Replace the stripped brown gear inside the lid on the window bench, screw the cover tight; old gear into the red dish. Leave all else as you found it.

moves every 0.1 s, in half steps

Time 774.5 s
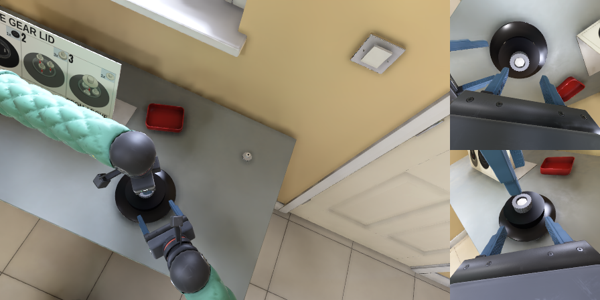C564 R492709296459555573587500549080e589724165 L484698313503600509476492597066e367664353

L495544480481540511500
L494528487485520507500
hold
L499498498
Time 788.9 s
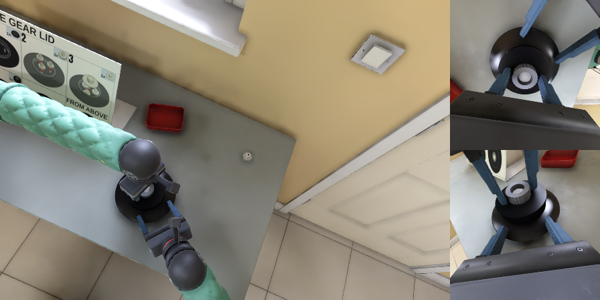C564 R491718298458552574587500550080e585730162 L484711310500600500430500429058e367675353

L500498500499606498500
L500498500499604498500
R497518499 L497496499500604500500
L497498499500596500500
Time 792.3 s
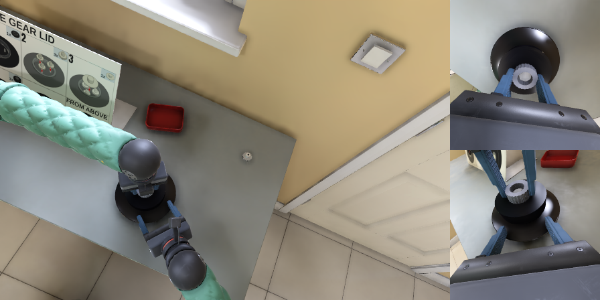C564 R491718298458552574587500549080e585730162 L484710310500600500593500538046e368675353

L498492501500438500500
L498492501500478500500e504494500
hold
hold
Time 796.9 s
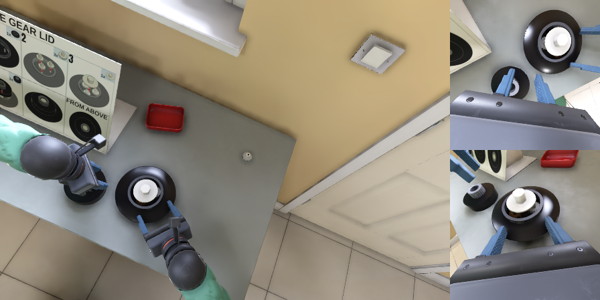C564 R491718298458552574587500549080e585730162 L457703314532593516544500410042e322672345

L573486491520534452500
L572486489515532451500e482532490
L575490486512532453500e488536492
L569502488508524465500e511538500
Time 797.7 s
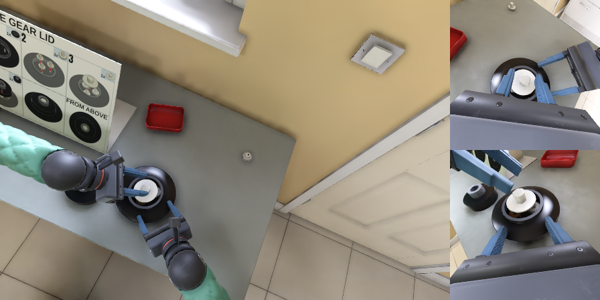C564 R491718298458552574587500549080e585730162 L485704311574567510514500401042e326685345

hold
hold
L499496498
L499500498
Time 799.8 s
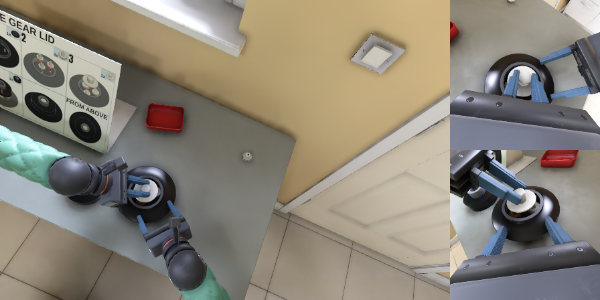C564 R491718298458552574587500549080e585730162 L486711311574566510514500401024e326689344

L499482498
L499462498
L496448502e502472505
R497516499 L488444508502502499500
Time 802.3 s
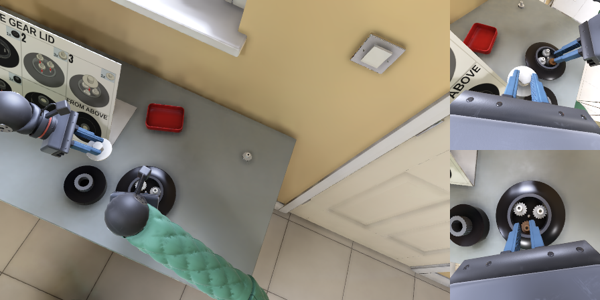C564 R481712306502590544600499497018e575712216 L453695333575566498497500400024e287672325

hold
hold
R501496497
hold
hold
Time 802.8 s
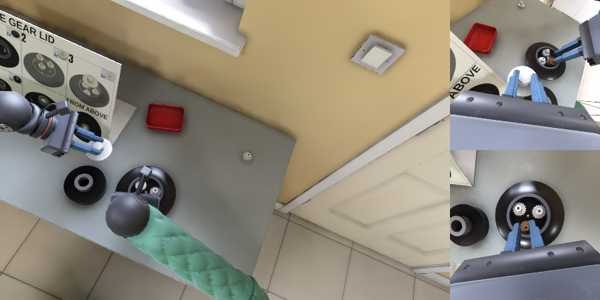C564 R481712306502590544600499497018e575712216 L453695333575566498497500400024e287672325

R499508498
R500518500
R502522499
R501520497
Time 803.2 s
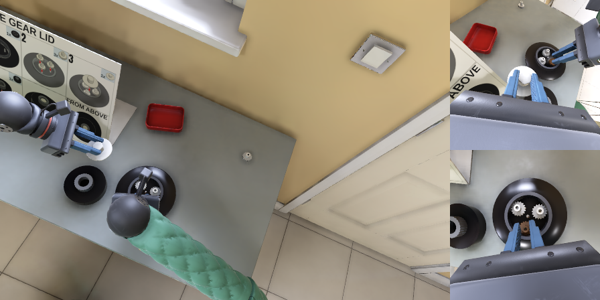C564 R482716306502590544600499497018e575714215 L453695333575566498497500400024e287672325

R500512496
hold
hold
R499498498501500502481
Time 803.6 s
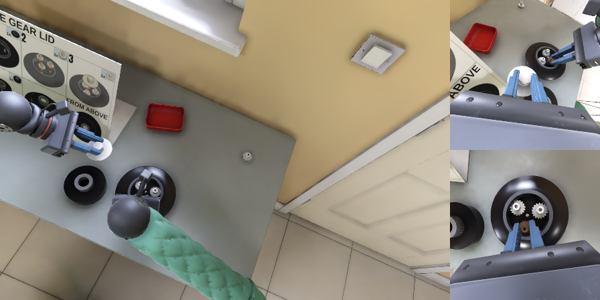C564 R482717306502590544600500497018e575715214 L453695333575566498497500400024e287672325

hold
hold
hold
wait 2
R501480497
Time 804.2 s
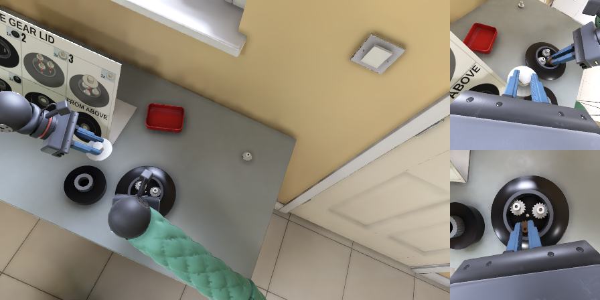C564 R481717306501590544600500497013e575715214 L453695333575566498497500400024e287672325

R500462500
R501450508500496500500
R504448524500490500500
R509462553500478500500
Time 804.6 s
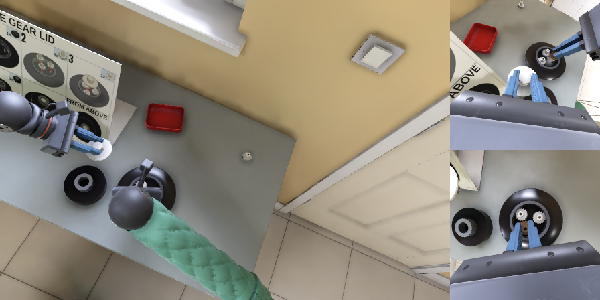C564 R482707310499590544600500503013e575709218 L453695333575566498497500400024e287672325

R511482583502466499500
R515492596502462499500
R517496600502460499500
R514498599503460501500
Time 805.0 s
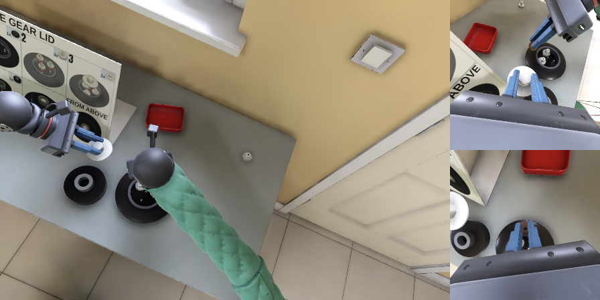C564 R485706332487590541595500531013e572705224 L453695333575566498497500400024e287672325

R513498597503460501500
R516498598503458501500
R516498598502460499500
R516498598502460499500
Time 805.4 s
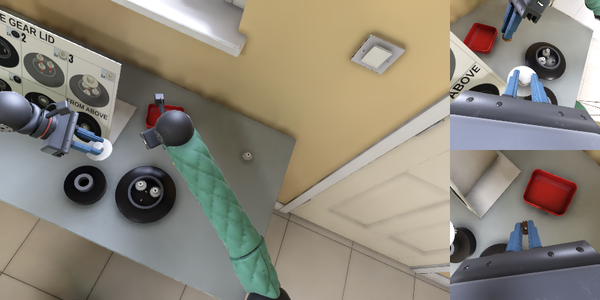C564 R488706354474590535581500559013e566701233 L453695333575566498497500400024e287672325

R516498598500460500500
R517502596501462502500
R514508584503466501500e440488562
R510522557504476498500e452502544
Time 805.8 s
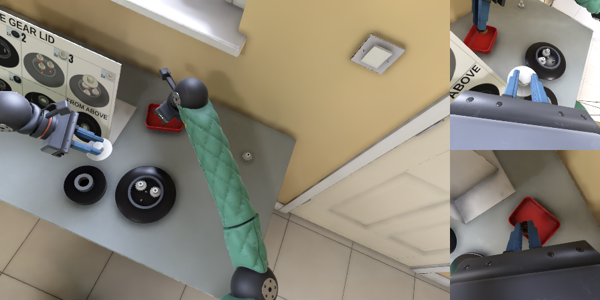C564 R491708374465590527562501578013e556696246 L453695333575566498497500400024e287672325

R505530531502486499500
R502520510
hold
R500498496502500499500
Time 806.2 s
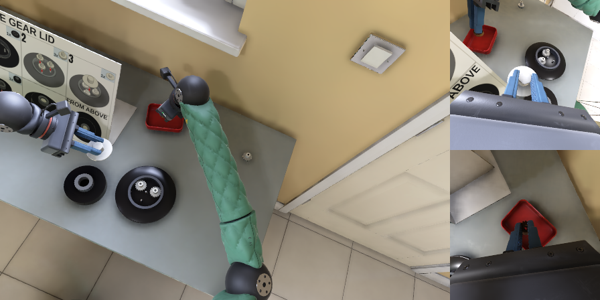C564 R491712376464590526559500581013e553697248 L453695333575566498497500400024e287672325

hold
R501500497
R499508498
R499518498
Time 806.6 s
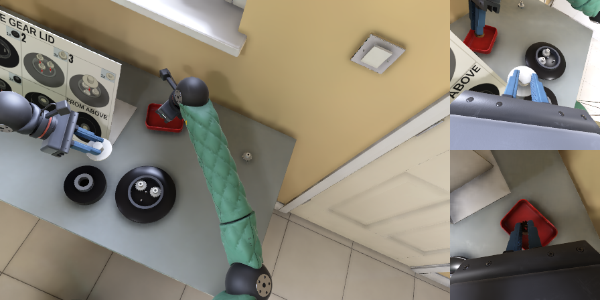C564 R491714376464590526559500581013e553698248 L453695333575566498497500400024e287672325

R501524497
R501526497
R501524497
R501518497
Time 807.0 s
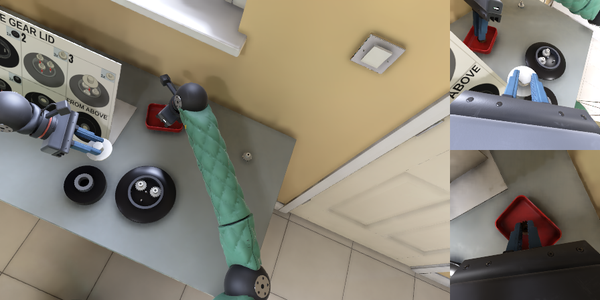C564 R491719376464590526559500581013e553701247 L453695333575566498497500400024e287672325

R501508497
R499500498500500500513
hold
hold
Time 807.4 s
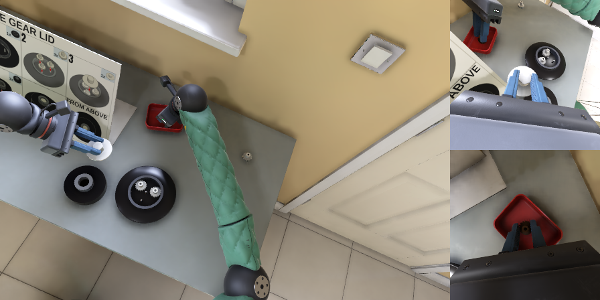C564 R491721376464590526559500581026e553701246 L453695333575566498497500400024e287672325

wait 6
R498494496
hold
R501496497
hold
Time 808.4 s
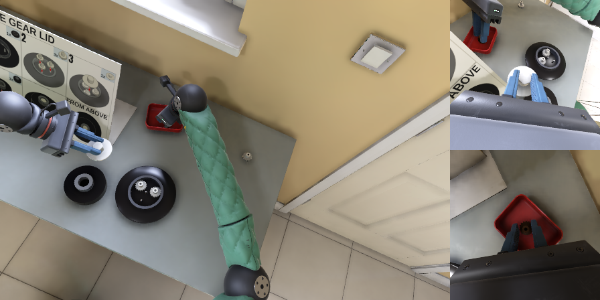C564 R491720376464590526559500581026e553701246 L453695333575566498497500400024e287672325

R501494497
R501476497
R505458496500502500503
R525450487500508500500
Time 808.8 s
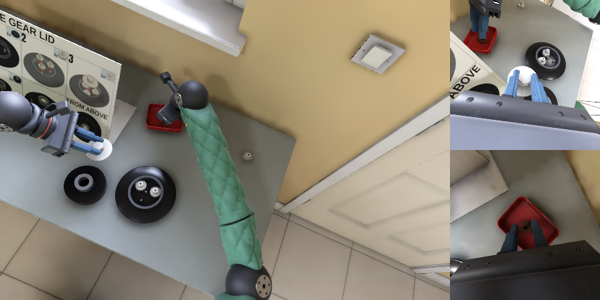C564 R492715376465590526560500580029e553699247 L453695333575566498497500400024e287672325

R549456478500516500500
R574472469500522500500
R588490462500526500500
R595498461500530500500e541516451
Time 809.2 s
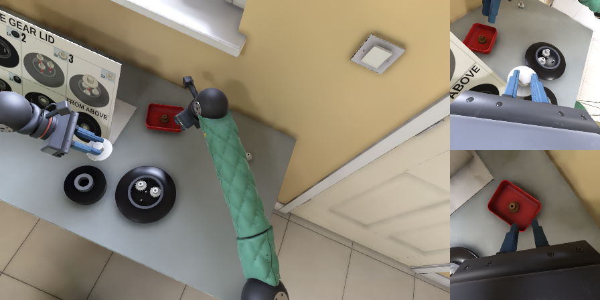C564 R509711369470590532573500568029e563697239 L453695333575566498497500400024e287672325

R595498461500530500500
R590498461500528500500
R594496460500530500500
R594498460500530500500
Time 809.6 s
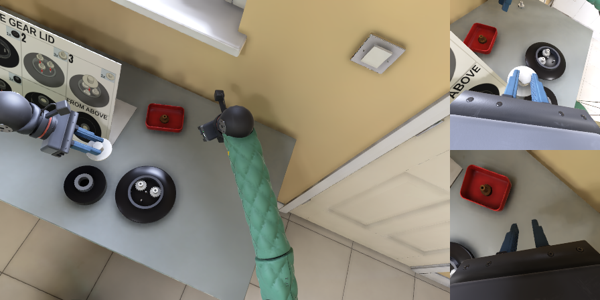C564 R529711362478590538587500549029e573699226 L453695333575566498497500400024e287672325

R596498461500530500500
R595498462500530500500
R592498461500530500500
R590500461500528500500
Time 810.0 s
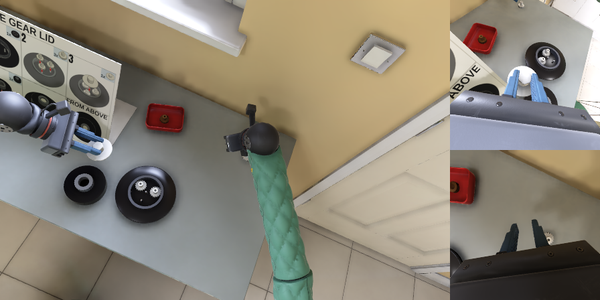C564 R550711354487590542596500528029e581699214 L453695333575566498497500400024e287672325

R585504464500526500500
R558516474500518500500
R532524483499510498500
R512518492
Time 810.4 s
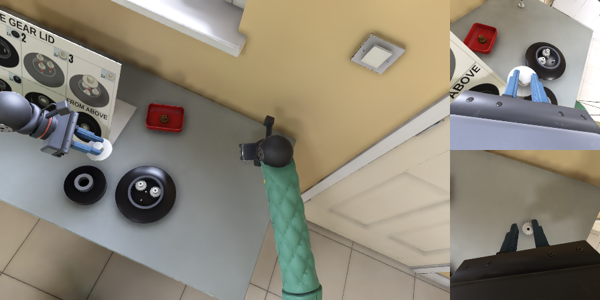C564 R561715349493590543599500517029e585700206 L453695333575566498497500400024e287672325

hold
hold
hold
R503508497
R504520494
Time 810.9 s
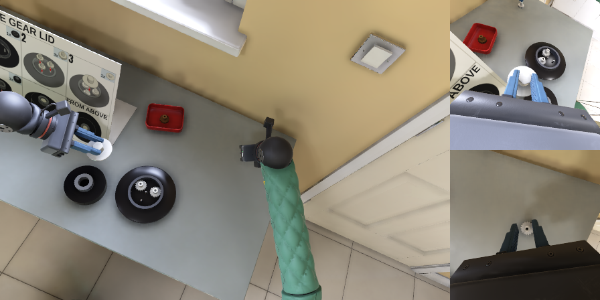C564 R562717349493590543599500517029e585701205 L453695333575566498497500400024e287672325

R504524494
R503520497
R501510497
hold
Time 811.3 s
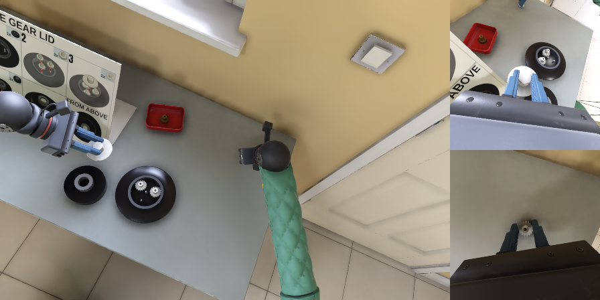C564 R562721349493590543599500517029e585703204 L453695333575566498497500400024e287672325

hold
R499498498501500502471
hold
R501498497
hold
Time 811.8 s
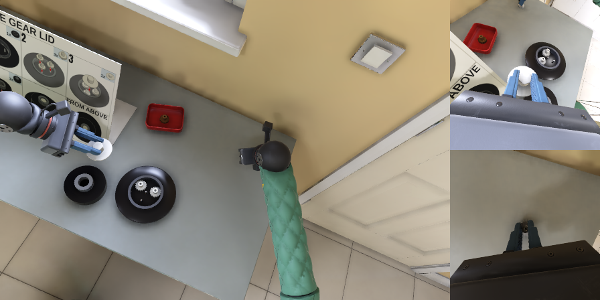C564 R562721349492590543599500517013e585703204 L453695333575566498497500400024e287672325

hold
hold
R490476493e494502511
R479456488
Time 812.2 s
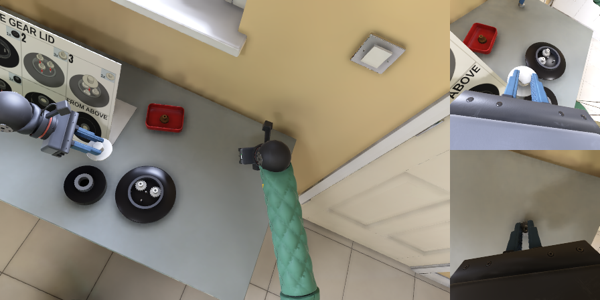C564 R562720348492590543599500517013e585703204 L453695333575566498497500400024e287672325

R461446478
R444444468
R430452462500502500500
R422464459500504500500
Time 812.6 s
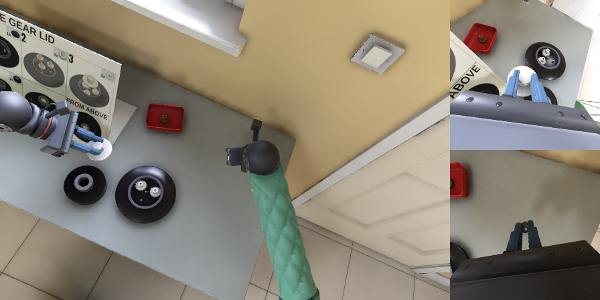C564 R548708341493590544599500516013e586700203 L453695333575566498497500400024e287672325

R413480454500506500500
R408492452498506501500
R407498450498508501500
R404496449500508500500
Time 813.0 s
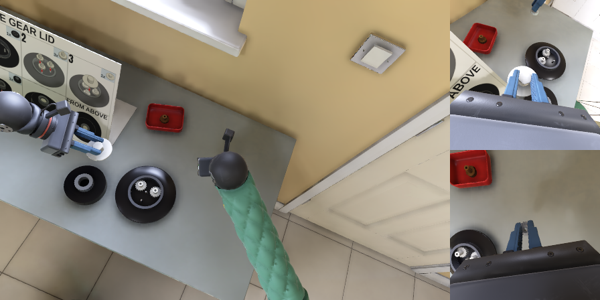C564 R528707331496590544599499510013e586701203 L453695333575566498497500400024e287672325

R407496450500508500500
R405496451498508501500
R408496452499506503500
R408496452501506502500
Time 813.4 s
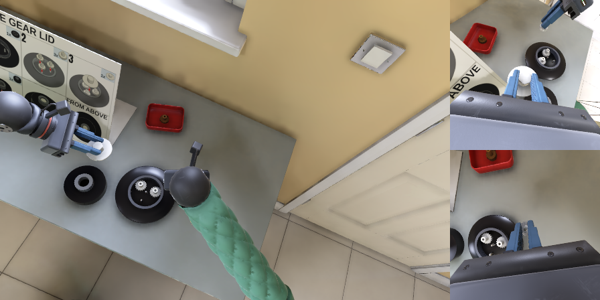C564 R508706320498590544600500504013e584704206 L453695333575566498497500400024e287672325

R404498449500508500500
R407498450498508501500
R408500452498506501500
R418504456500506500500
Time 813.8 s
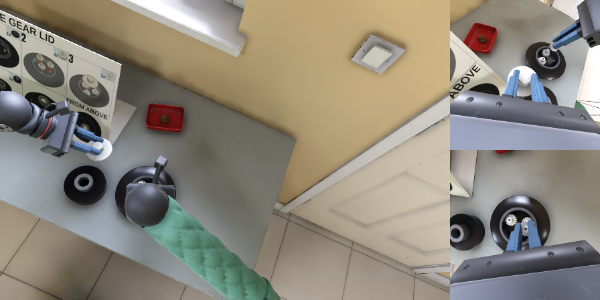C564 R487707309501590544600500499013e579706213 L453695333575566498497500400024e287672325

R441518467500506500500
R470526483
R490518492
hold
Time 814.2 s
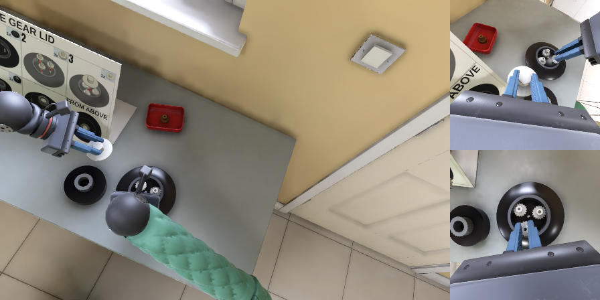C564 R481711306502590544600500497013e576709216 L453695333575566498497500400024e287672326

R501498497
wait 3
R501498497
R501502497
R501504497
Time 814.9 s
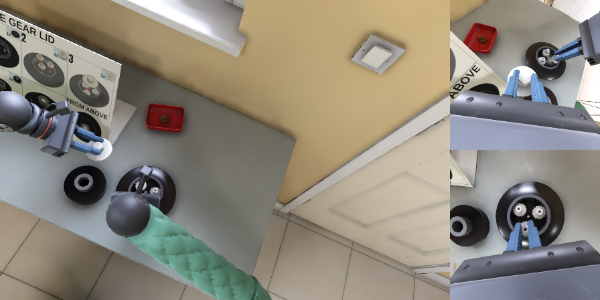C564 R482712306502590544600500497013e576709216 L453695333575566498497500400024e287672325

R501506497
R501506497
R499506498
R499508498
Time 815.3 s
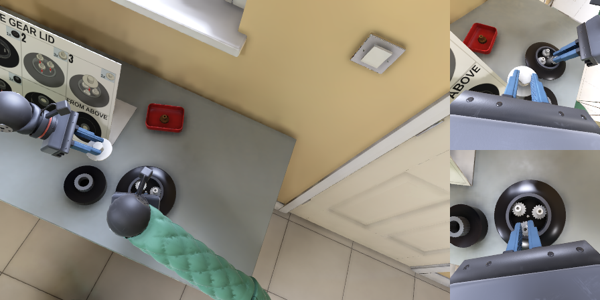C564 R482714306501590544600500497013e576710215 L453695333575566498497500400024e287672325

R499508498
R501506497
R501506497
R501508497
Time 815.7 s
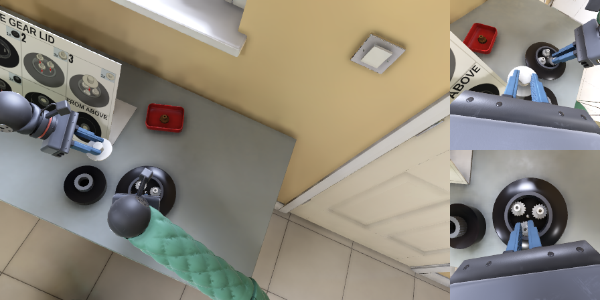C564 R482716306501590544600500497013e576712214 L453695333575566498497500400024e287672325

R501508497
R499506498
R499506498
R499504498
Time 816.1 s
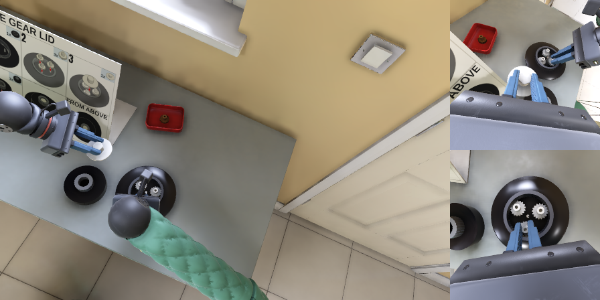C564 R482717306501590544600500497013e576713214 L453695333575566498497500400024e287672325

R501498497
hold
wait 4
R499498498500500500510
R499498498500500500506
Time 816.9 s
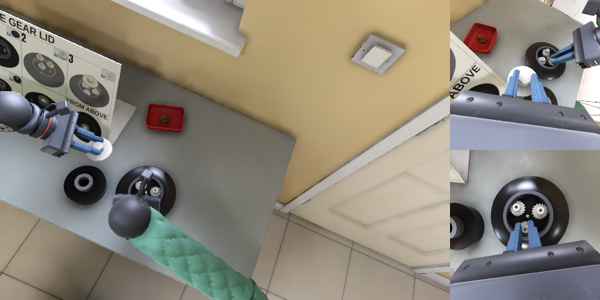C564 R482717306501590544600500497013e576713214 L453695333575566498497500400024e287672325

hold
hold
R500496496
R500486496
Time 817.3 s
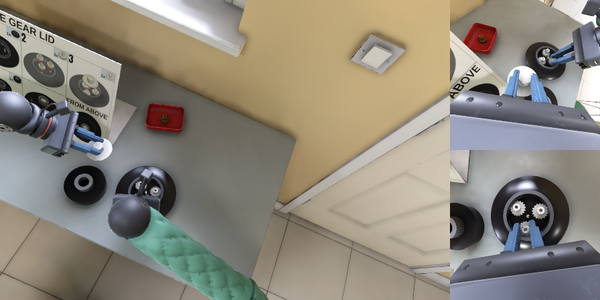C564 R482717306501590544600500497019e576713214 L453695333575566498497500400024e287672325

R501474497
R503462497504496500500
R507456492509490500540
R515466484518482501540
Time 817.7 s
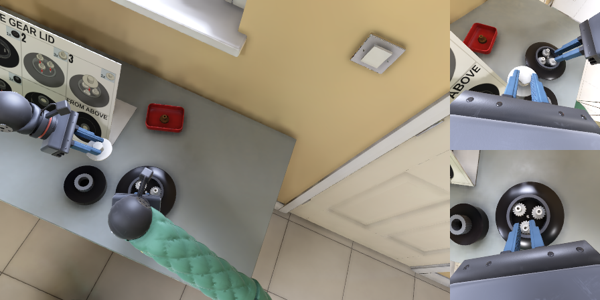C564 R482710306500588547600500500019e577709213 L453695333575566497497500400024e287672325

R521486479527472501540
R526496475534468502540 L516498486500498500500
R525496473536466506522 L534502474500494500500
R523498474533466509500 L556506459500492500500
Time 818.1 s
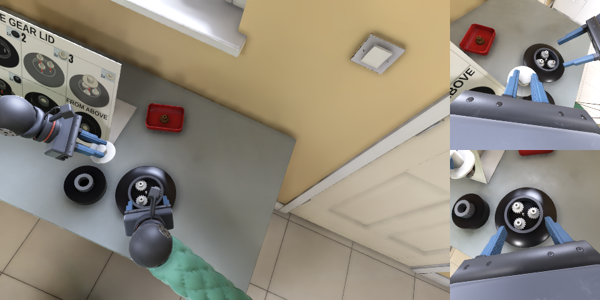C564 R487709301485576564597500523080e586714192 L457696331575566499499500400024e290673328

R523498474531466510500 L573508447500488500500
R522504475529468511500 L580510439501488502500
R519508474527472512500 L582510439502488499500e607526552
R511518482519480509500 L580512439502488499500e612526548
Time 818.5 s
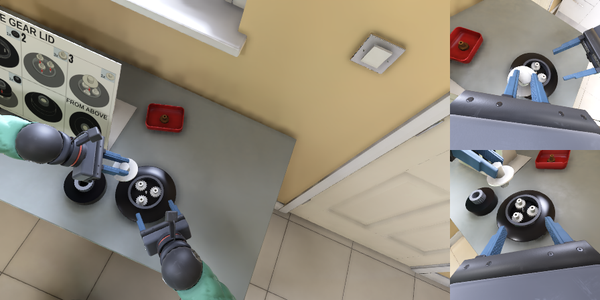C564 R492710296466561572590500543080e590719167 L471698321575566505506500400024e310679339

R504526489510490507500 L574516445500488500500e609532541
R500520496 L551526462500490500500
L526532480
L508522490
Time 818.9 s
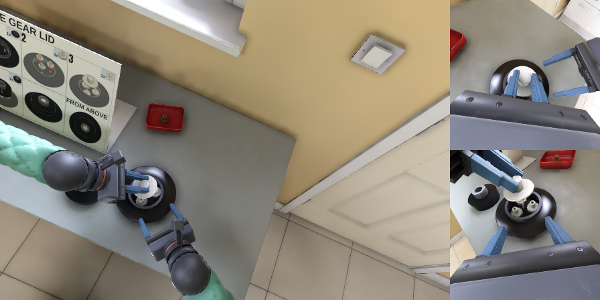C564 R493714295458554573587500549080e590722161 L486704311574566511514500401024e327685345

R497498499
R499498498
hold
hold
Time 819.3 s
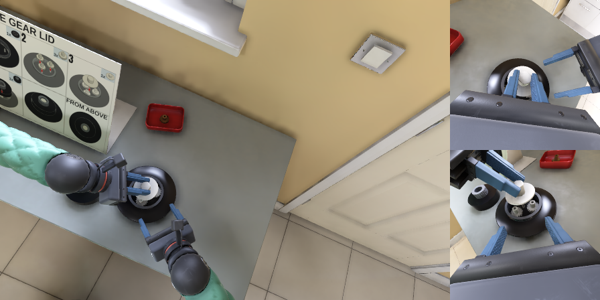C564 R493714295459554573587500549080e590722161 L486705311574566511514500401024e327686345

L499498498
hold
R498498501 L497498499
hold
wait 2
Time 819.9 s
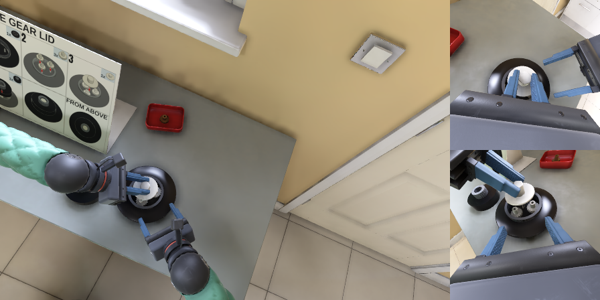C564 R493714295459555573587500549080e590722161 L486705311574566511514500401024e327686345

hold
L499500498
L498504496
L498508496
L501508497
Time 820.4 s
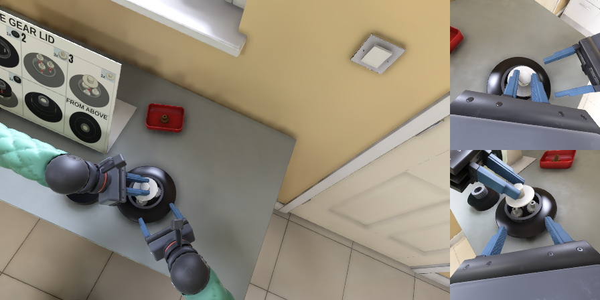C564 R493714295459555573587500549080e590722161 L485707311574566511514500401024e327686345

L501510497
L499510498
L499508498
L499508498
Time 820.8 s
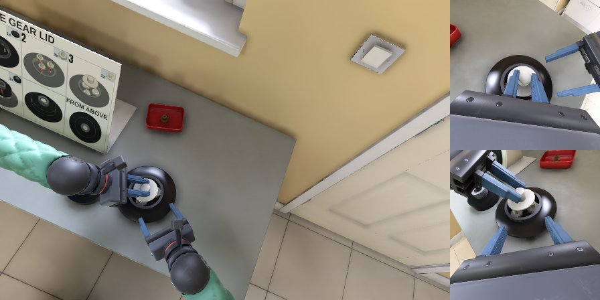C564 R493714295459555573587500549080e590722161 L486710311574566511514500401024e326688344

L499508498
L499508498
L499508498
R499498498 L499508498
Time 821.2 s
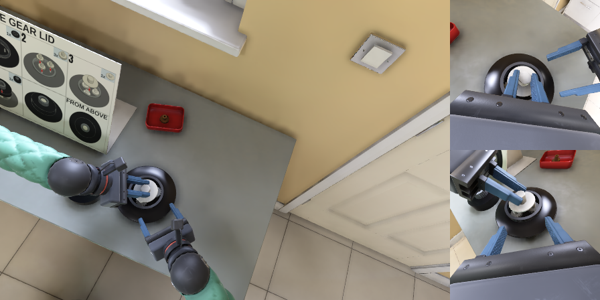C564 R493714295459554573587500549080e590722161 L485711311575566511514500401024e326689344

L499498498
hold
hold
hold
hold
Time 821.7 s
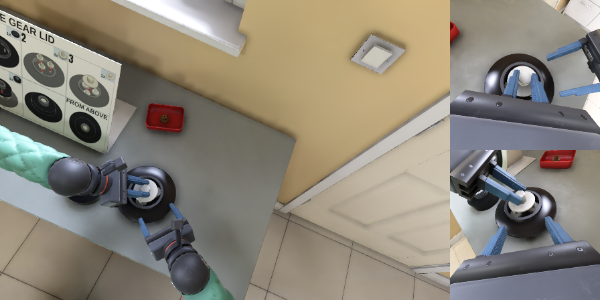C564 R493714295459555573587500549080e590722161 L485711311575566511514500401024e326689344

hold
L501498497500500500518
hold
hold
hold
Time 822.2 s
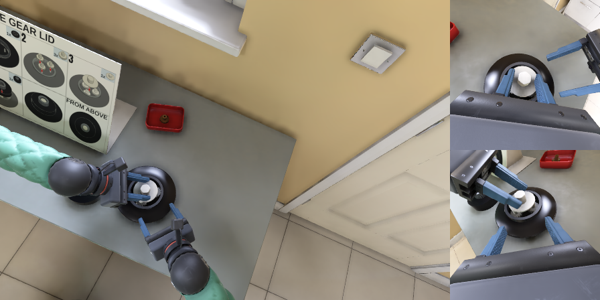C564 R493714295459555573587500549080e590722161 L486711311574566511514500401042e326689344

L499494498
L499480498
L497464499499496503500
L486454502498486514500
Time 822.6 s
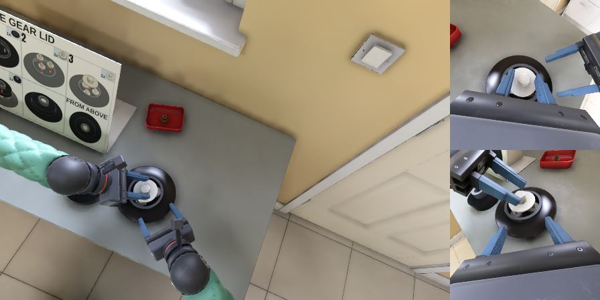C564 R493714295459555573587500549080e590722161 L485708311574566511515500401042e327688345

L469456505495474527524
L442472507489464538500e531448515
L416494509485456544500
R499496498 L404500511482452548500
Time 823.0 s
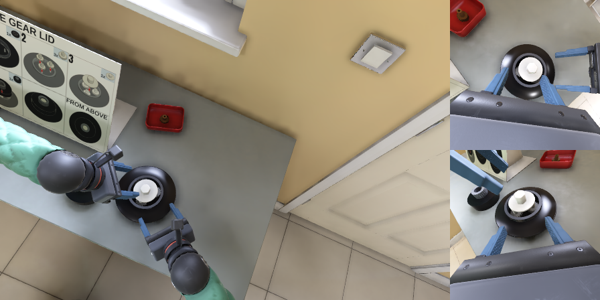C564 R493714295459554573587500549080e590722161 L473702313550584521540499408066e331678347

L401500510477452546500
L400500508472452544500
L405502504468454541500e482482495
L413510502468456536500e474490492
